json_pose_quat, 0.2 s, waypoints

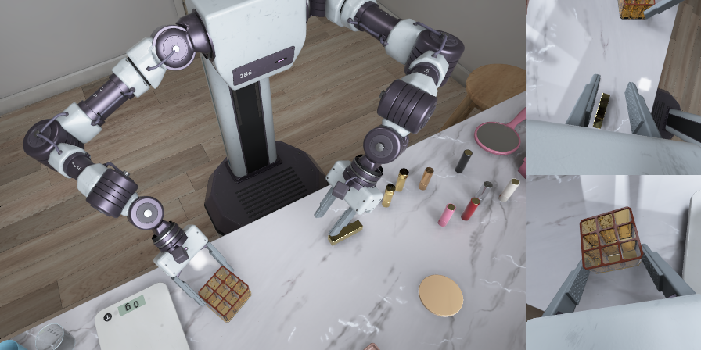R 548 -351 24, 67 30 -68, 41 -91 0, 83. L 573 -83 105, 5 -58 -81, -100 -8 -1, 42. Camera 917 -331 880, -55 20 -81, 44 89 -9
{"right": {"position": [0.548, -0.351, 0.024], "rotation": [0.083, -0.896, -0.195, -0.389], "gripper": 0.083}, "left": {"position": [0.573, -0.083, 0.105], "rotation": [0.207, 0.700, -0.644, 0.229], "gripper": 0.042}}

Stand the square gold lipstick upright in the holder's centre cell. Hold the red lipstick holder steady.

{"right": {"position": [0.548, -0.351, 0.023], "rotation": [0.082, -0.897, -0.195, -0.389], "gripper": 0.078}, "left": {"position": [0.572, -0.075, 0.093], "rotation": [0.147, 0.710, -0.668, 0.168]}}
